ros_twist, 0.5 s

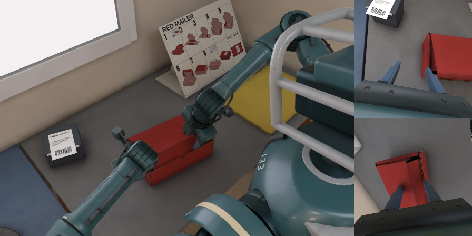R 425 -21 114, 35 -3 -94, -93 8 -35, 53. L 443 193 118, 55 -9 -83, -20 -98 -3, 64. Base. Camera -74 416 836, 57 -44 -69, -61 -79 -1

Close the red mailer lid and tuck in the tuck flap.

right_twist: {linear: {x: 0.004, y: -0.001, z: -0.010}, angular: {x: -0.04, y: -0.36, z: 0.00}}
right_gripper: {position: 0.043}
left_twist: {linear: {x: 0.003, y: -0.019, z: -0.058}, angular: {x: -0.08, y: -0.03, z: 0.17}}
left_gripper: {position: 0.064}
cmd_vel: {linear: {x: 0.000, y: 0.000}, angular: {z: 0.000}}
